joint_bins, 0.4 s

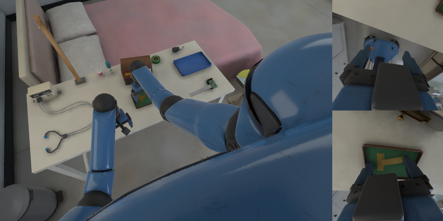R joints 3 36 47 0 -83 -9, 633 -242 20, 1 1 -100, 11 -99 0, 88. L joints -33 18 94 0 -112 33, 459 -35 117, 0 0 -100, 0 -100 0, 94. Torso joints 708. Camera 85 -37 836, 41 -28 -87, -56 -83 0

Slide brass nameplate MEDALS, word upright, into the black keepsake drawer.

128 129 125 128 130 132 250 128 128 128 128 128 128 255 128
